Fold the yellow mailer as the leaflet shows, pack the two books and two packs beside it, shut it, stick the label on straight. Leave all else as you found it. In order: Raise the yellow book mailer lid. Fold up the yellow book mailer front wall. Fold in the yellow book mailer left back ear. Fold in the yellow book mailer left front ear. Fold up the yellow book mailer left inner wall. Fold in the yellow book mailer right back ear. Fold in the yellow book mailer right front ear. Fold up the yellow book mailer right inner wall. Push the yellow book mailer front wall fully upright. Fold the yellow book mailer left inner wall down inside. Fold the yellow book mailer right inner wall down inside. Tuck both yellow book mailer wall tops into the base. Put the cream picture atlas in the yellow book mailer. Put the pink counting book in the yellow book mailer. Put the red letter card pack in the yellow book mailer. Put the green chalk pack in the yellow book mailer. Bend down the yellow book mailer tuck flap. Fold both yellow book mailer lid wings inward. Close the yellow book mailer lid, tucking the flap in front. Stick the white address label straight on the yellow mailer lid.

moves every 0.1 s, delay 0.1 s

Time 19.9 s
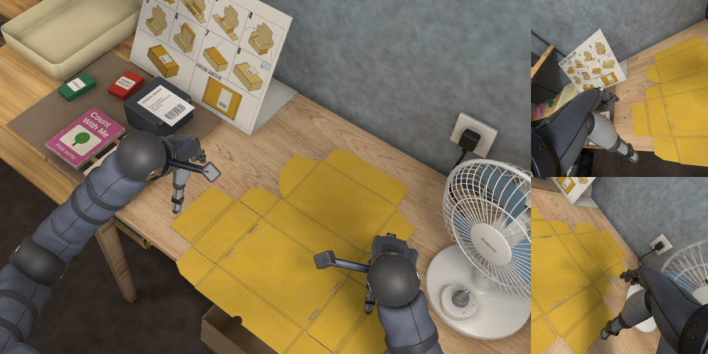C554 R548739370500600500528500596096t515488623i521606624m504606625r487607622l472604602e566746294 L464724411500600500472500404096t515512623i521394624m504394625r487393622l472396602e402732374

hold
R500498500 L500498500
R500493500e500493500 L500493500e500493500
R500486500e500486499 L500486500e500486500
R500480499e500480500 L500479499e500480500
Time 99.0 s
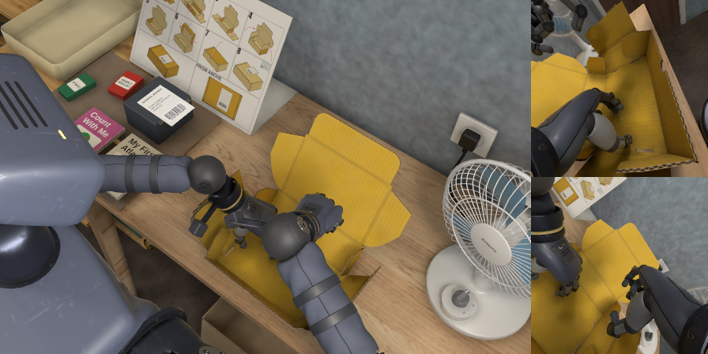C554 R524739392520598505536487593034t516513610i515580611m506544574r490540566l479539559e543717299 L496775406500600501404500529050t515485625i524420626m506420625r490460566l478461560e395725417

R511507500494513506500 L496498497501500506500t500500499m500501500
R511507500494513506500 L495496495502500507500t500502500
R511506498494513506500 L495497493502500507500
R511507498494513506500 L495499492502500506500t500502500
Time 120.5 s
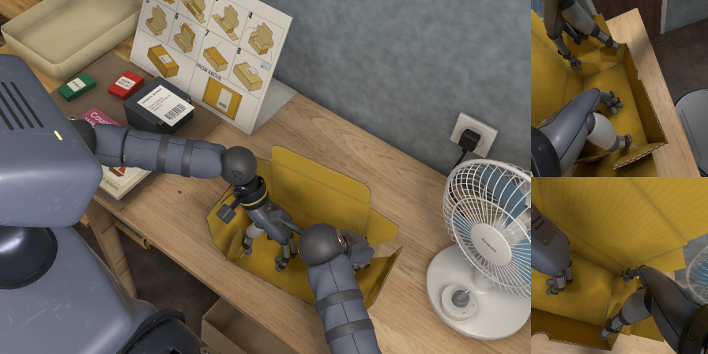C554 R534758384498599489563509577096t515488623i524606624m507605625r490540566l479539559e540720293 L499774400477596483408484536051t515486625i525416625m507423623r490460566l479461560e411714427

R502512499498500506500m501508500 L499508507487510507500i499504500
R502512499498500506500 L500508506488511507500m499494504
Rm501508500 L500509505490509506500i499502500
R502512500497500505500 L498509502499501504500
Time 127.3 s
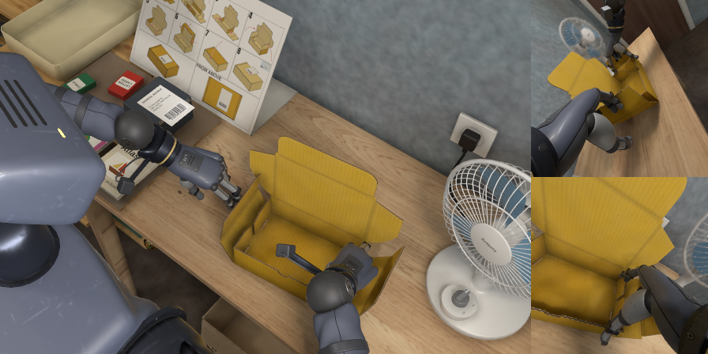C554 R535761383494598519563489577096t514482620i524606624m506606625r490540566l479539559e536721275 L476750419525596509409520536056t515489625i523418626m506418625r490460566l479461560e366686438

L526499488499505499500m501499500
L526502488499505498500
L525507488499505497500
Rt500502501 L523512489498505496500
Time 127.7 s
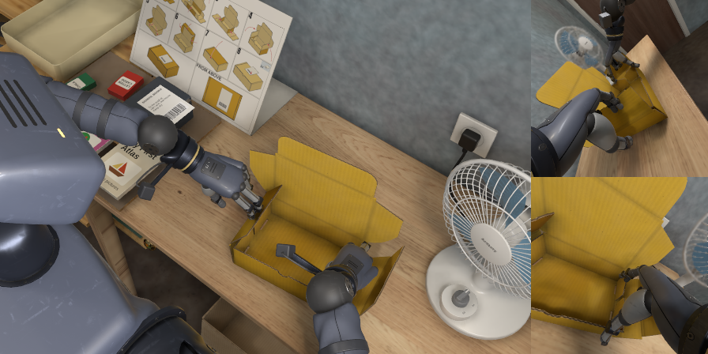C554 R535761383494598519563489577096t514482620i524606624m506606625r490540566l479539559e536721275 L487750413528596506412523542056t515489625i523418625m507418625r490460566l479461560e377691440

L521517491498506496500e522505502
L518521493499507497500i501498500m499500500
L514523496501506502500
R499511497m498485502 L508524498505503509500
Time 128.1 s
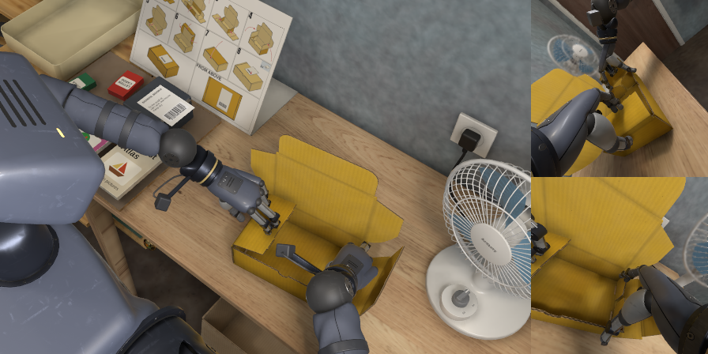C554 R535761383494598519563489577096t514482620i524606624m506606625r490540566l479539559e536721275 L495757409533595501418528550055t515489625i524419625m506417625r490460566l479461560e387693441

R499505496 L503520499507500514500i500498500
R499498496 L501515500509498515500
R499491497 L500510501510497515500
R499485499m500500501 L499507501510497516500
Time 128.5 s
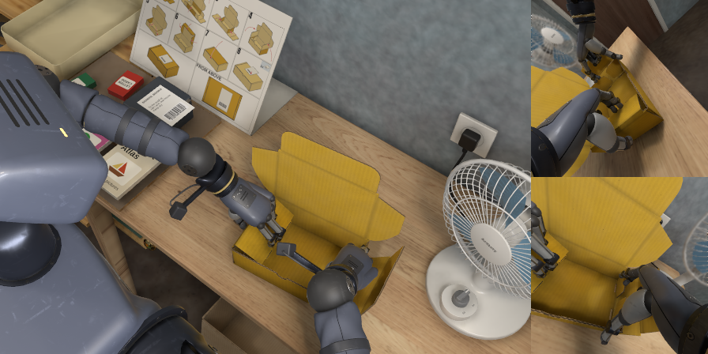C554 R535760382491598517563492577096t514483620i524606624m505593627r490540566l479539559e536720275 L496765409513598512415505552057t515489625i524416625m506417625r490460566l479461560e396696440

R499482499t501503502m502512499 L498507501511499515500i500501500
R500484499t501503502m502513498 L498510501512501513500
R500491500t500503502m501509498 L497510502508501509500i500502500m501501501
L496510503504500505500
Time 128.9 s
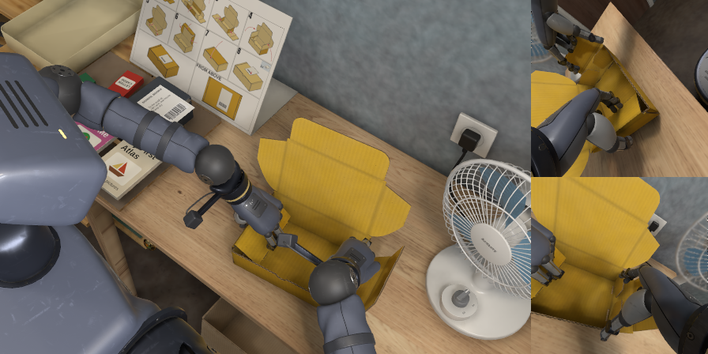C554 R534753381491598516564494577096t515487623i524606624m506604626r490540566l479539559e538718276 L496766409496596527415482550056t515489625i524417625m506417624r490460566l479461560e407695440

hold
hold
R500500501 Li500501501
Lm501501502
